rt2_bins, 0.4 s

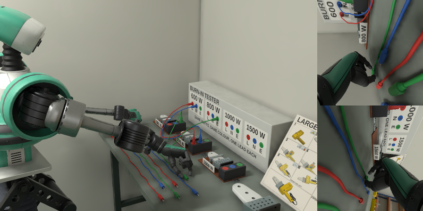R 561 -244 816, -13 -75 -65, 98 -20 4, 10, tips 15 29 125, 15 65 126, 7 43 74, -10 40 66, -21 39 59. L 663 331 816, 18 74 -65, -98 19 -5, 11, tips 15 -28 124, 15 -65 125, 6 -44 74, -10 -41 66, -21 -39 60. Base. Camera -246 -1193 1559, 55 76 -34, 81 -59 -2

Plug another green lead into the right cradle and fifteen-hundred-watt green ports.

0 128 128 124 128 128 128 228 128 128 128 128 128 128 128 128 128 128 128 128 128 128 128 128 128 124 128 128 128 225 128 128 128 128 128 128 128 128 128 128 128 128 128 128 128 128 128 128
